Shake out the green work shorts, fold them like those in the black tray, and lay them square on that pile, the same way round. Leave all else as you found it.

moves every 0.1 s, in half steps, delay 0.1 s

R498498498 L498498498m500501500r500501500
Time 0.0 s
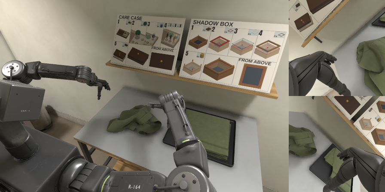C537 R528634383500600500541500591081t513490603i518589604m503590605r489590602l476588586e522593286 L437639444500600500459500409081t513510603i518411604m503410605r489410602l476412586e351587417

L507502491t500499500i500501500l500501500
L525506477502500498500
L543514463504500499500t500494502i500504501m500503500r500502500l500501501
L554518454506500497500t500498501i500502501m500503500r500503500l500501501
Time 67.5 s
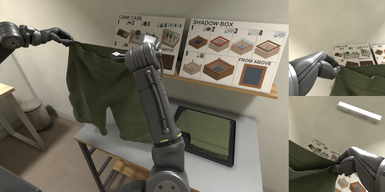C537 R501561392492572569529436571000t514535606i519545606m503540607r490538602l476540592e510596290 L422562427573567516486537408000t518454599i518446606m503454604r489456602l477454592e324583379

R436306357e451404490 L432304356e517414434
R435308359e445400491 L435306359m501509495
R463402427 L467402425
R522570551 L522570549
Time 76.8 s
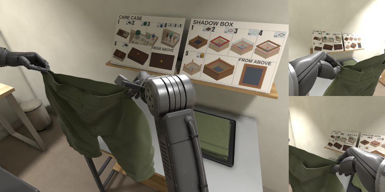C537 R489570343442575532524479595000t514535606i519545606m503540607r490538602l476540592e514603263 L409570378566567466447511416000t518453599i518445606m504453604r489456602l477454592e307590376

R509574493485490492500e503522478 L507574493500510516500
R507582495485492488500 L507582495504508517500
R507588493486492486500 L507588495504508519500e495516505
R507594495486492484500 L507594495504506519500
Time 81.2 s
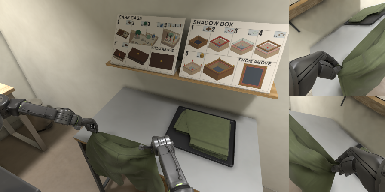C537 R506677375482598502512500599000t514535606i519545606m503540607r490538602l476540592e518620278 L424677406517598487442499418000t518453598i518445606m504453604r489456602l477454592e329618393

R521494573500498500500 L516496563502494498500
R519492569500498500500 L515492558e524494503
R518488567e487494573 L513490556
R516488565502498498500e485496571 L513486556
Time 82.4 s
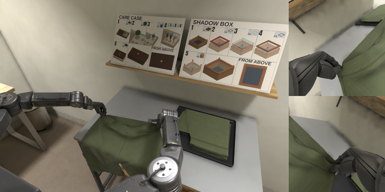C537 R515670407483598502508500600000t514535605i519545606m503540606r490538602l476540592e510620310 L432670434517598488446500416000t518453598i518445606m504454604r489456602l477454592e340616395

R510474550 L507474543
R506480535500498498500 L504480531502498498500
hold
hold
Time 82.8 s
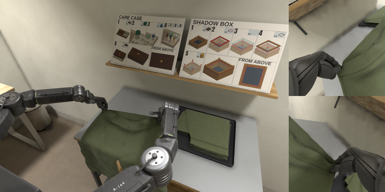C537 R517667414483598501507500600000t514535605i519545606m503540606r490538602l476540592e505620318 L433667440518598489447500415000t518453598i518445606m504454604r489456602l477454592e343616395

hold
hold
hold
hold
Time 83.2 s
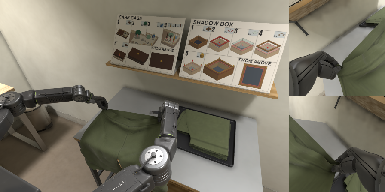C537 R517667414483599502507500600000t514535605i519545606m503540606r490538602l476540592e505620318 L433667440518598489447501415000t518453598i518445606m504454604r489456602l477454592e343616395

hold
hold
L498498498
hold
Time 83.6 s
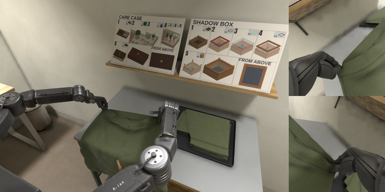C537 R517667414483599502507500600000t514535605i519545606m503540606r490538602l476540592e505620318 L433667440518598489447501415000t518453598i518445606m504454604r489456602l477454592e343616395

hold
hold
B503500500
B511501500
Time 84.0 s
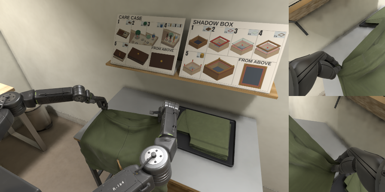C537 R517667414483599502507500600000t514535605i519545606m503540606r490538602l476540592e505620318 L433667440518598489447501415000t518453598i518445606m504454604r489456602l477454592e343616395

B523503500
B534505500
B543506500
B547506500
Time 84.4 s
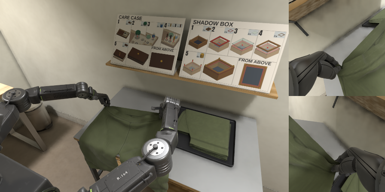C537 R521667426483599502507500600000t514535605i519545606m503540606r490538602l476540592e508621331 L437667452518598489447501415000t518453598i518445606m504454604r489456602l477454592e347616407

B548506500
B545505500
B538504500
B528503501
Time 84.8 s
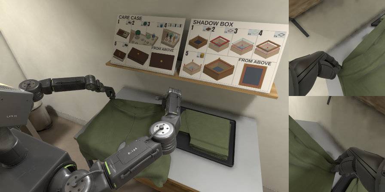C537 R527667445483599501507500600000t514535605i519545606m503540606r490538602l476540592e514620348 L443667470518598489447500415000t518453598i518445606m504454604r489456602l477454592e352616425

B516502501
L497494494500500500500
hold
hold
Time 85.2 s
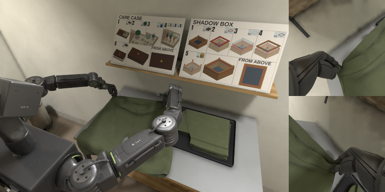C537 R527666448483599502507499600000t514535605i519545606m503540606r490538602l476540592e516620351 L443666474518598489447500415000t518453598i518445606m504454604r489456602l477454592e353615429

hold
hold
hold
hold
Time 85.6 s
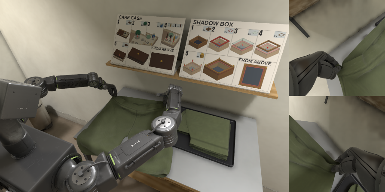C537 R527667448483599501507500600000t514535605i519545606m503540606r490538602l476540592e515620352 L444667474518598489447500415000t518453598i518445606m504454604r489456602l477454592e354616429

hold
hold
hold
hold
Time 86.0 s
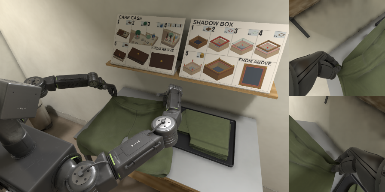C537 R527667448483599502507500600000t514535605i519545606m503540606r490538602l476540592e515620352 L443667474518598489447500415000t518453598i518445606m504454604r489456602l477454592e353616429

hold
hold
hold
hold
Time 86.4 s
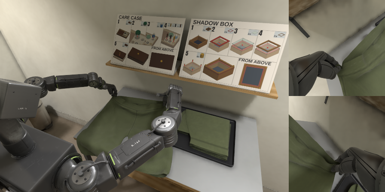C537 R527667448483599502507500600000t514535605i519545606m503540606r490538602l476540592e515620352 L444667474518598489447500415000t518453598i518445606m504454604r489456602l477454592e353616429

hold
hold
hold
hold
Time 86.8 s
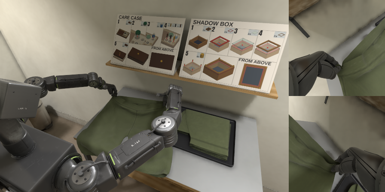C537 R527667448483599502507500600000t514535605i519545606m503540606r490538602l476540592e515620352 L444667474518598489447500415000t518453598i518445606m504454604r489456602l477454592e353616429

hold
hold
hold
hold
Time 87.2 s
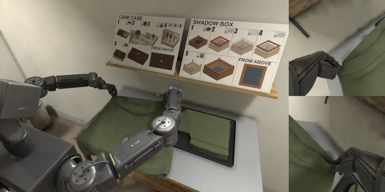C537 R527667448483599502507500600000t514535605i519545606m503540606r490538602l476540592e515620352 L444667474518598489447500415000t518453598i518445606m504454604r489456602l477454592e353616429

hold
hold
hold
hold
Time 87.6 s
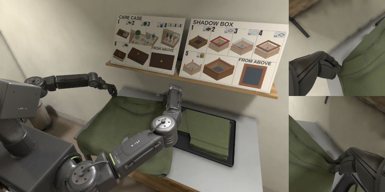C537 R527667448483599502507500600000t514535605i519545606m503540606r490538602l476540592e515620352 L444667474518598489447500415000t518453598i518445606m504454604r489456602l477454592e353616429

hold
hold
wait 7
R499504506504502499500 L499504506504500501500
R500510514506502497500 L502510516508500499500
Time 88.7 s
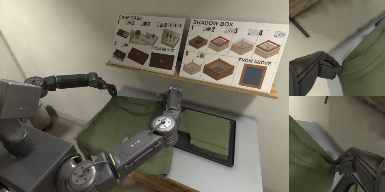C537 R527667448483599502507500600000t514535605i519545606m503540606r490538602l476540592e515620352 L444667474518598489447500415000t518453598i518445606m504454604r489456602l477454592e354616429

R503516521510504497500 L505516525510500497500
R505520525510504497500 L504520529512500498500
R505524527512506498500 L504524533514500498500
R504528531513506496500 L506526535516500498500
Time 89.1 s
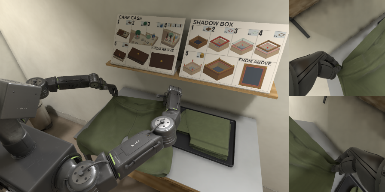C537 R528670452485599507509494599000t514535605i519545606m503540606r490538602l476540592e514623354 L445670478519598494447505415000t518453598i518445606m504454604r489456602l477454592e355618429

R504532533515506496500 L508532535517500496500
R506534533517506494500 L509534537519502496500
R506536533519506494500 L507538537521502495500
R506538531521508493500 L507540537521502493500
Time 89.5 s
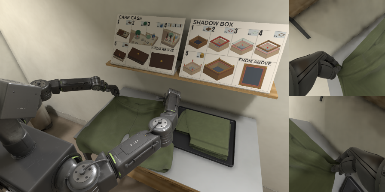C537 R530675458487598516512486598000t514535605i519545606m503540606r490538602l476540592e511628358 L446675485520598504447514417000t518453598i518445606m504454604r489456602l477454592e358623429

R506538529521508491500 L506540533521500493500
R507538527521508491500 L506538529521500493500
R505538523521508491500 L505536525521500493500
R503534521519508492500 L505534523519500492500
